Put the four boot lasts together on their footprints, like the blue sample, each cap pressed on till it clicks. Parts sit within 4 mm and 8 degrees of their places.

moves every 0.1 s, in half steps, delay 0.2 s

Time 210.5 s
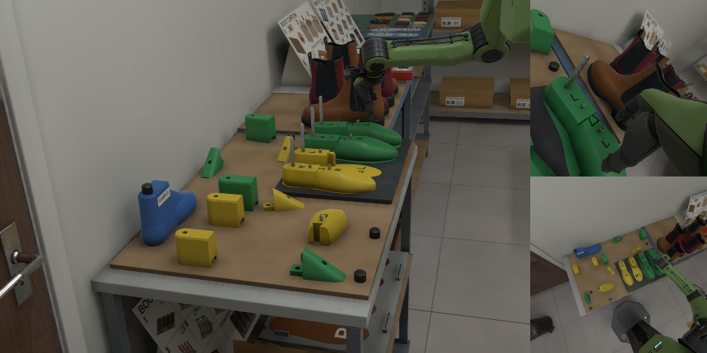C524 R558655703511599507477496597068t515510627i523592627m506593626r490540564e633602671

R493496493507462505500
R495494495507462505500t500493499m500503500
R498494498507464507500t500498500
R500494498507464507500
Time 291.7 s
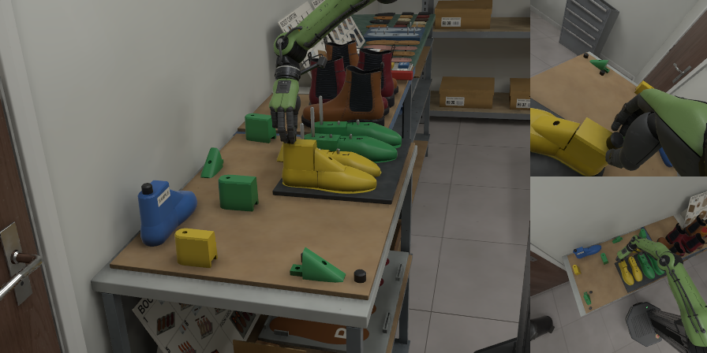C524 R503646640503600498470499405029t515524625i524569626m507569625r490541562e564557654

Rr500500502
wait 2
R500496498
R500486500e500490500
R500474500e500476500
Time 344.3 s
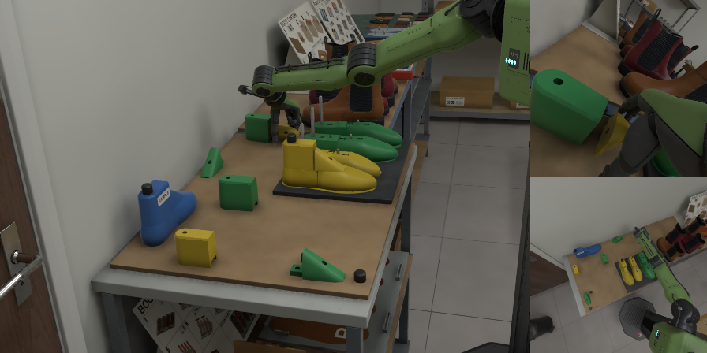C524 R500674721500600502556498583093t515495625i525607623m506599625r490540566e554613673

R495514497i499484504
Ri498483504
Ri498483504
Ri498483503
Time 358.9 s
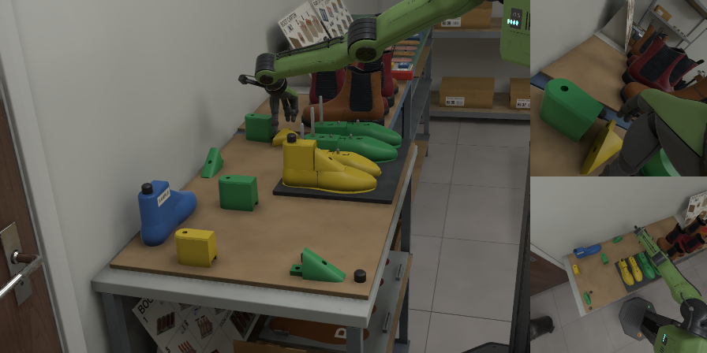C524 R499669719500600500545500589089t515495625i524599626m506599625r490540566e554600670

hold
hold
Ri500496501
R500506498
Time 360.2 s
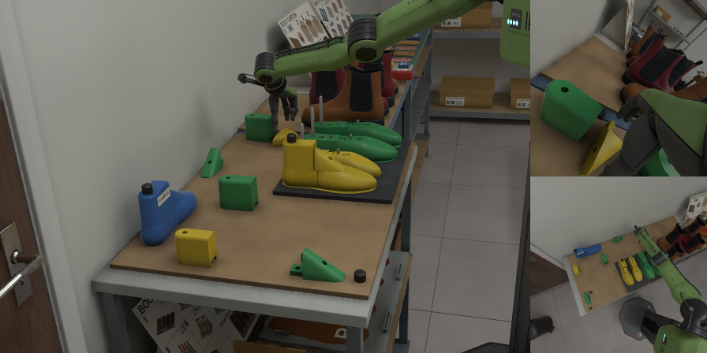C524 R499662719500600500545500589088t515495625i524597625m506599625r490540566e554594670

hold
hold
hold
hold
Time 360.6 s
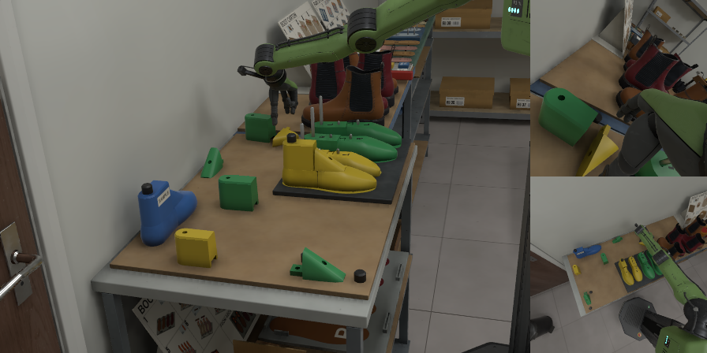C524 R499660719500600500545500589089t515495625i524599626m506599625r490540566e554590670

R500500500
R503510504500496500500
R506520509500494500500
R508526511500492500500
R506522511500492500500
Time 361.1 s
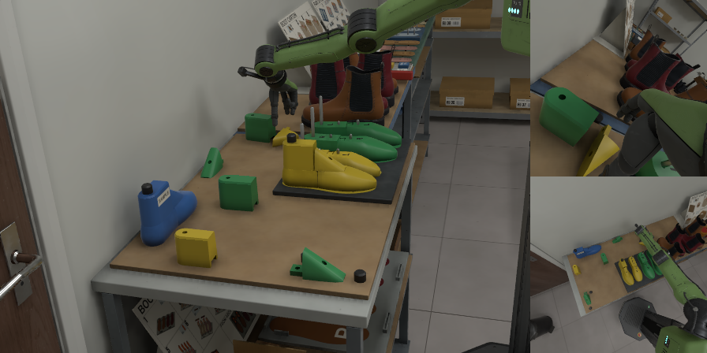C524 R500662720500600500543500590089t515495625i524599626m506599625r490540566e555591670

R503514507
hold
hold
hold
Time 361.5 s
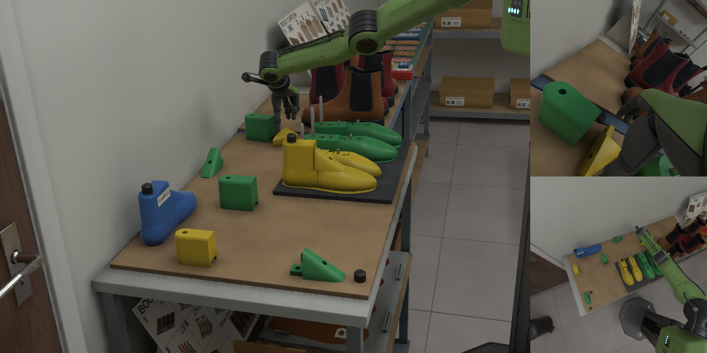C524 R500665721500600500540500592089t515495625i524599626m506599625r490540566e555591670

R497490494500502500500
R494480489500506500500
R493474487500508500500
R494474489502508500500
R497482493
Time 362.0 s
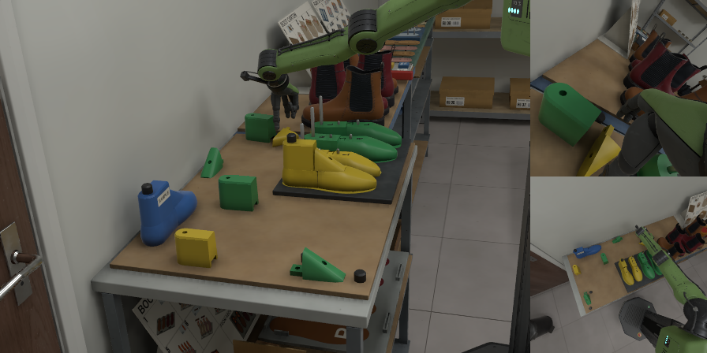C524 R499662720500600500542500591089t515495625i524599626m506599625r490540566e555591670

R499494496
hold
hold
hold
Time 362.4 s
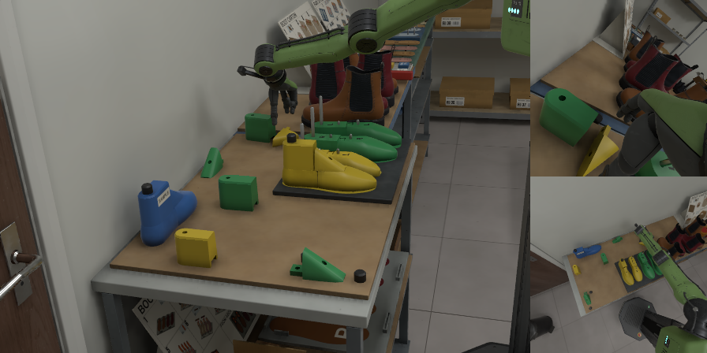C524 R499659719500600500545500589089t515495625i524599626m506599625r490540566e555591670

hold
R500510500e498510500
R500526500e498526500
R500542500e500540498
R498550500e500544498
R498550500e500546498
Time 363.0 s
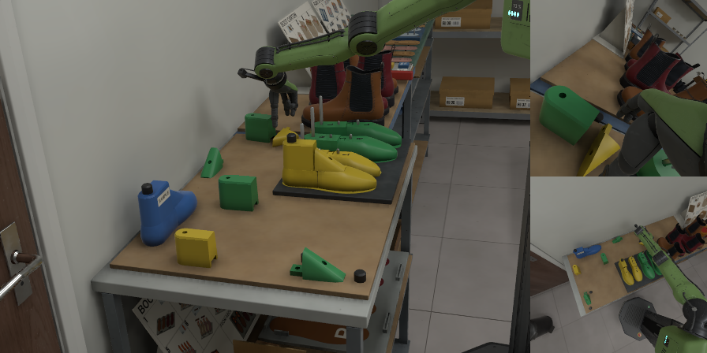C524 R499663719500600500545500589089t515495625i524599626m506599625r490540566e555596670

R500542500e500544500
R500524500e500532502
Ri500498500
hold
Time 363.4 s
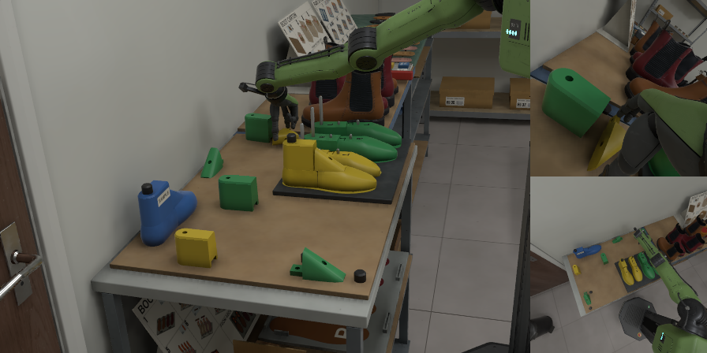C524 R499673719500600500545500589090t515495625i524601625m506599625r490540566e555605671

R500506498i500496500
hold
Ri500496501
R500500498
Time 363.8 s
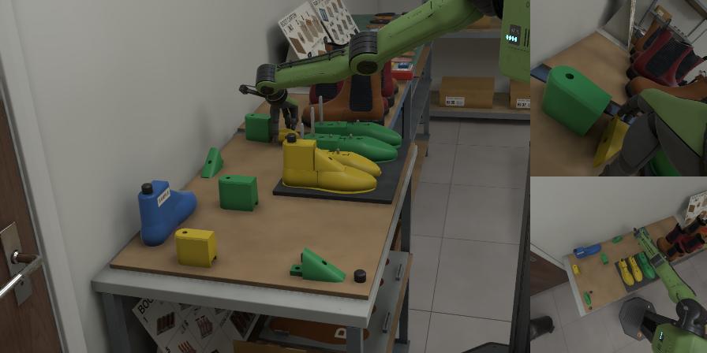C524 R499673719500600501545499589090t515495625i524601625m506599625r490540566e555605671

R498488498e497482496
R498470498i500495501e495464497
R500454498e498452498
R502448498i500501500e498452500
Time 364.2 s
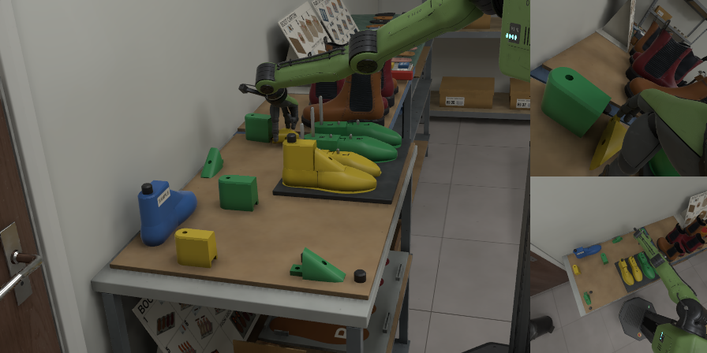C524 R498670719500600501545499589088t515495625i524597626m506599625r490540566e555602671

R502450500e498452500
R502458500i500502500e498454498
R500474500i500501500e498466498
hold
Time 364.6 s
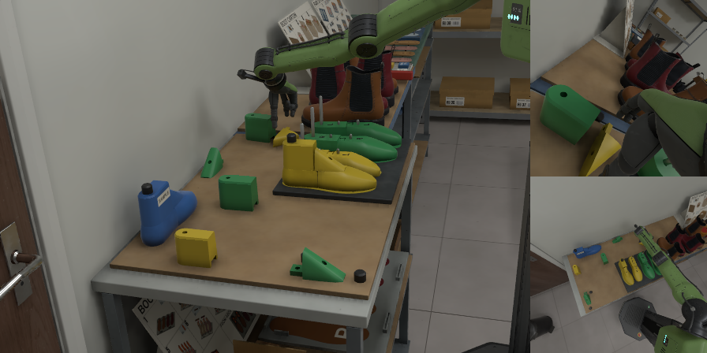C524 R499660719500600501545499589089t515495625i524598626m506599625r490540566e555592671

R500500500
hold
hold
hold
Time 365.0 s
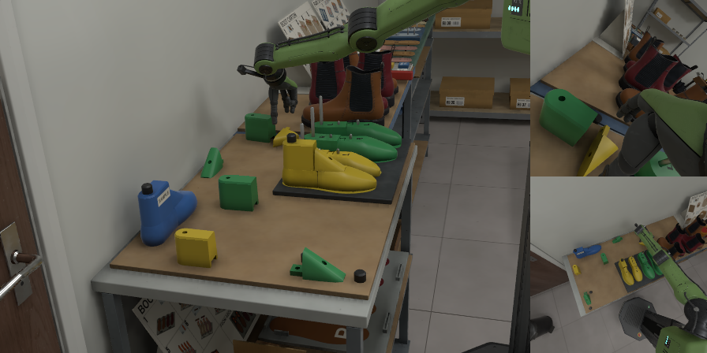C524 R499659719500600500545500589089t515495625i524599626m506599625r490540566e555590670

R503512504500496500500
R506524509500492500500
R508530511500492500500
R506526511500492500500
R503516507
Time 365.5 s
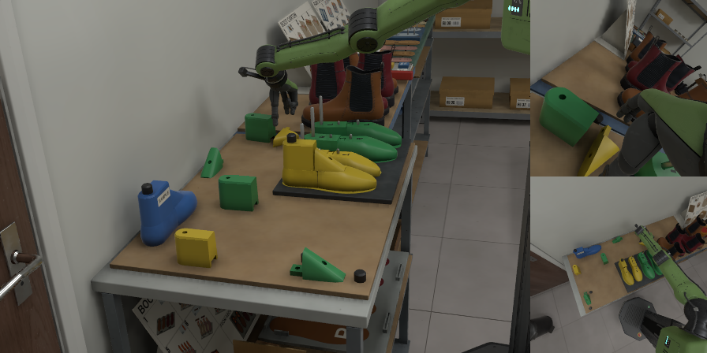C524 R500662720500600500541500591089t515495625i524599626m506599625r490540566e555591670

R501504504500498500500
hold
hold
R497494494500502500500
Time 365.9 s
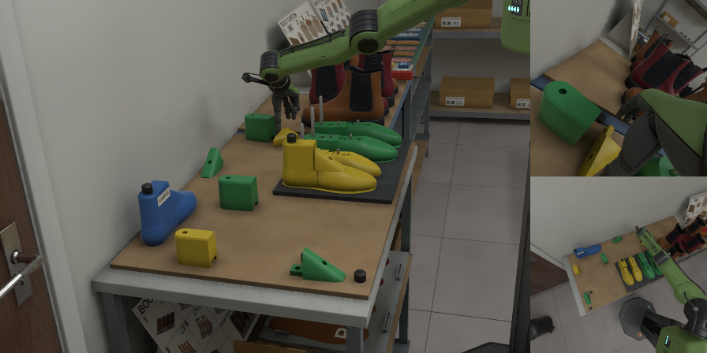C524 R500665721500600500539500592089t515495625i524599626m506599625r490540566e555591670

R496488489500504500500
R495486487500506500500
R495486487
R497492493500502500500
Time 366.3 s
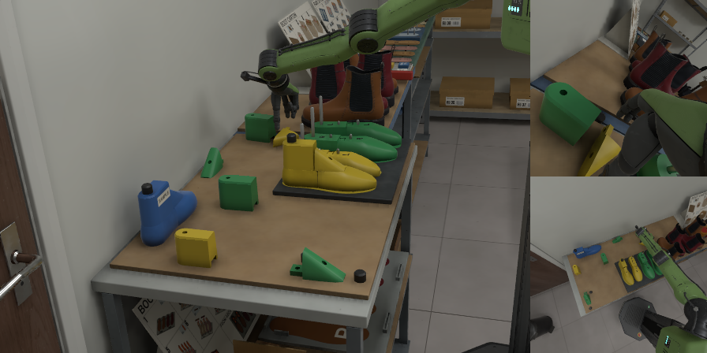C524 R500663720500600500541500591089t515495625i524599626m506599625r490540566e555591670

hold
hold
R500498500
hold
R500496498
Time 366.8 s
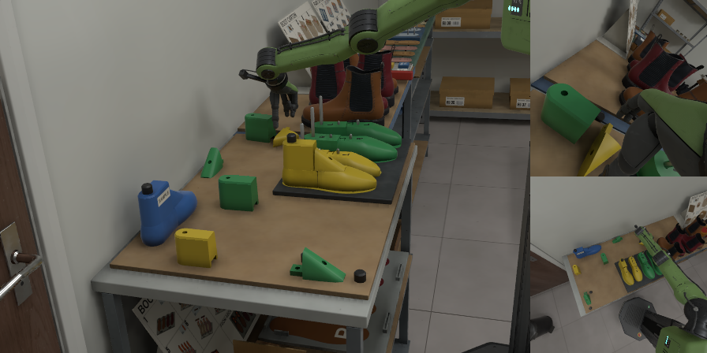C524 R499662719500600500542500591089t515495625i524599626m506599625r490540566e555591670

R500494498500502500500
hold
hold
hold
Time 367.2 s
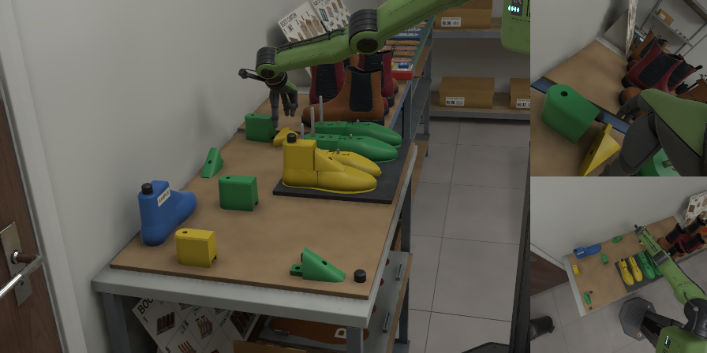C524 R499661719500600500543500590089t515495625i524599626m506599625r490540566e555591670

R500504498
R500518498e500518500
R500534500e500536500
R500546500e500546500
R498546500e500544500
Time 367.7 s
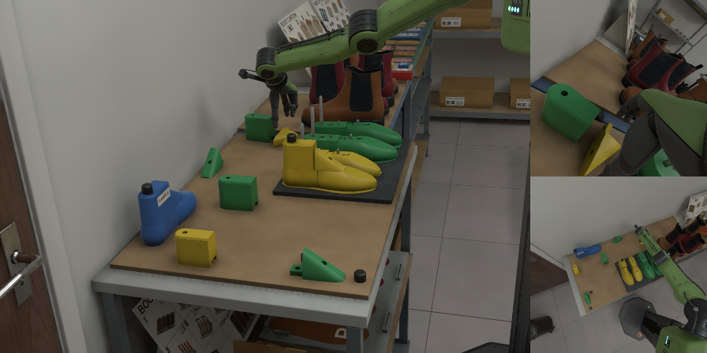C524 R499664719500600500543500590089t515495625i524599626m506599625r490540566e555594670

R498542500e500544500
R500526500e500530502
hold
hold
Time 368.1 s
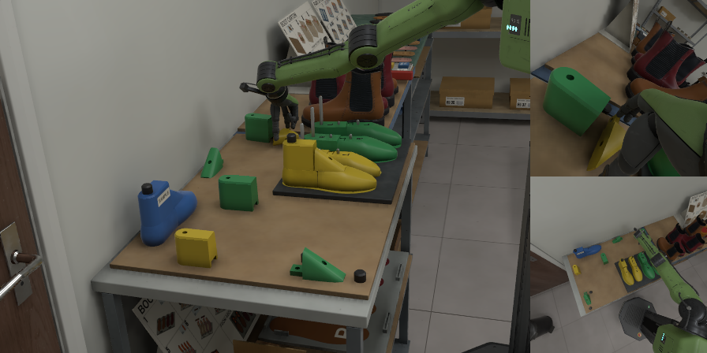C524 R499673719500600500543500590090t515495625i524601625m506599625r490540566e555603670

Ri500496501
hold
hold
R500500498i500496501
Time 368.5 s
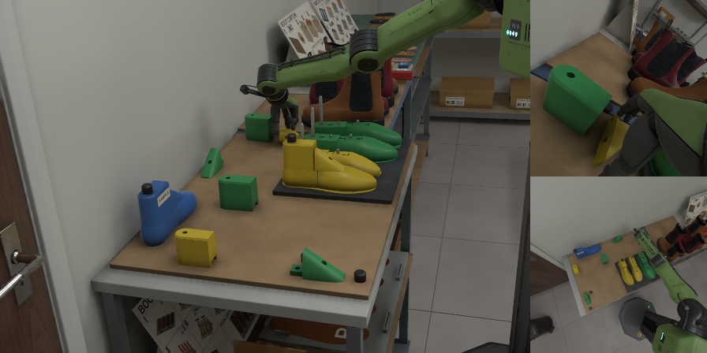C524 R499673719500600501543499590090t515495625i524601625m506599625r490540566e555603670

R498488498i499495501e498484498
R498470498e498466498
R500454498e498454498
R504448497i500501500e500452500
R502448500i501502499e500452500
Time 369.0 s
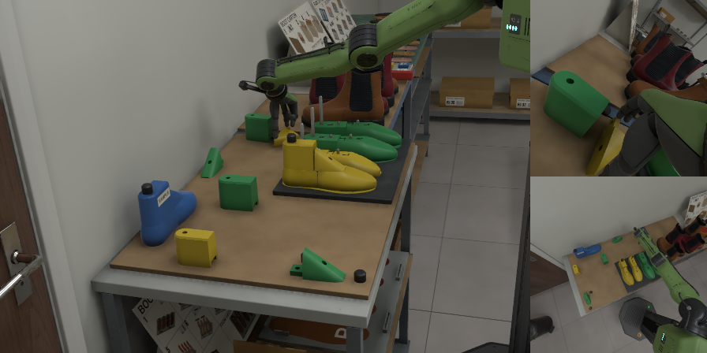C524 R499667719500600500543500590088t515495625i523596626m506599625r490540566e555598670

R502458500i501502499e500454500
R500474500e500466498
Ri500501500
hold
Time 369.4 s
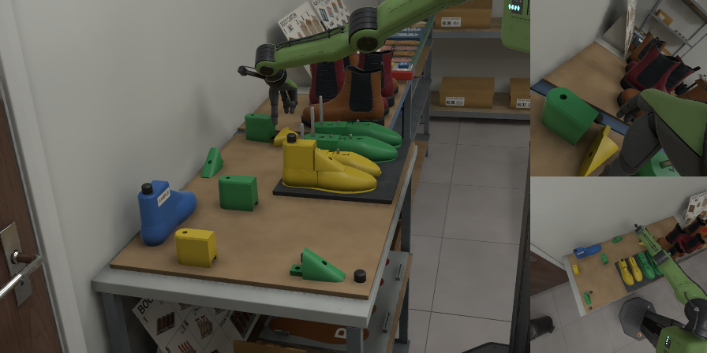C524 R499658719500600500543500590089t515495625i524598625m506599625r490540566e555588670

hold
hold
hold
R503512506500494500500
R506524511500488500500
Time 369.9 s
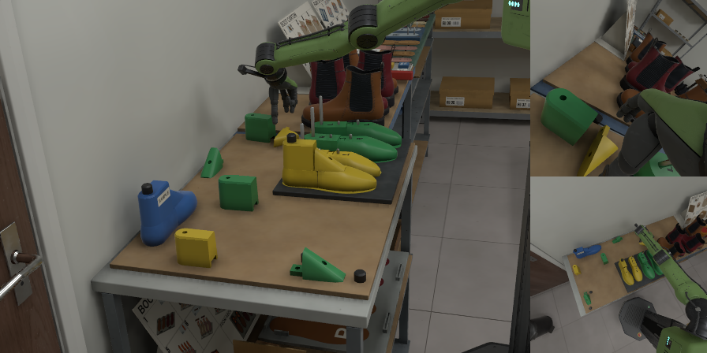C524 R499658719500600500543500591089t515495625i524599625m506599625r490540566e555588670

R509532515500486500500
R507528513500488500500
R503518507
hold
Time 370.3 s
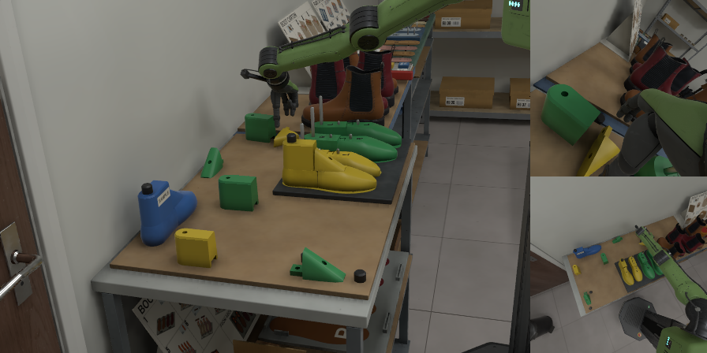C524 R500663721500600500535500594089t515495625i524599625m506599625r490540566e556589670

hold
R500498500500500500500
R500498498
R497492494500504500500
R496484489500508500500
